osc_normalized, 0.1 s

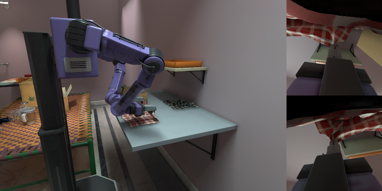R 431 -120 881, 99 1 -11, -1 100 1, 3. L 431 81 880, 99 0 -12, 0 100 0, 2. Base. Camera 57 -903 1191, 36 90 -26, 93 -37 -1

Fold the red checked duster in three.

[-0.028, -0.001, -0.031, 0.000, -0.010, 0.000, 0.97, -0.027, 0.000, -0.030, 0.000, 0.000, 0.000, 0.99, 0.000, 0.000, 0.000]
